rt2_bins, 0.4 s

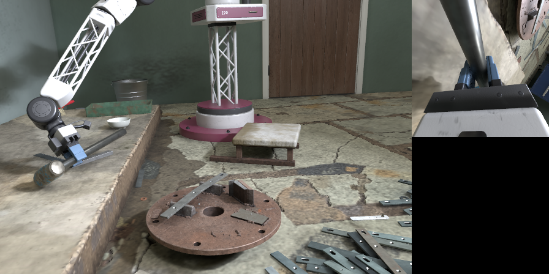R 757 -804 60, 46 45 -76, 60 47 64, 25. Camera 1885 -723 404, -92 29 -27, 31 95 -5

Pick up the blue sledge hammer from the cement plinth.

0 129 144 148 167 87 123 255
